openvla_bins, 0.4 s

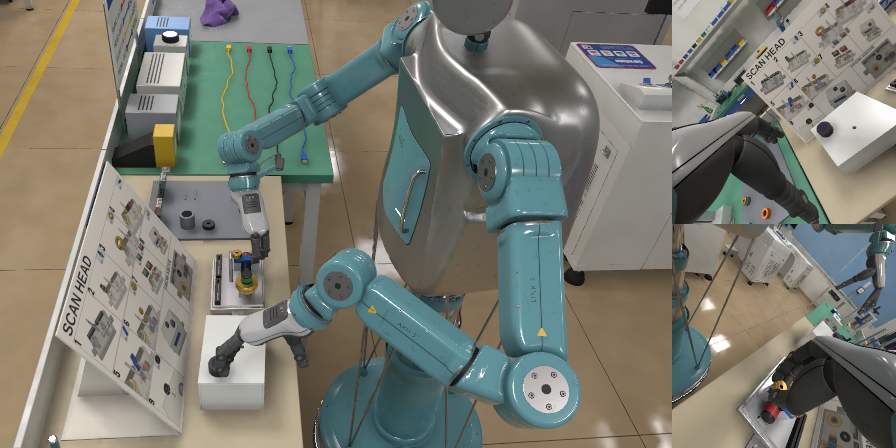R -166 58 1330, -9 76 64, 28 64 -72, 10, tips 16 33 124, 24 57 125, 6 60 125. L -109 211 964, -9 77 64, 99 0 15, 96, tips 15 12 123, 21 -106 124, 4 -107 125. Base. Camera 1775, 9 -76 -64

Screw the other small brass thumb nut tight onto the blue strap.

128 129 128 127 142 140 0 128 129 127 128 128 128 128 127 128 128 128 128 128 128 128 255 128 128 128 128 128 128 128 128 128 128 128 128
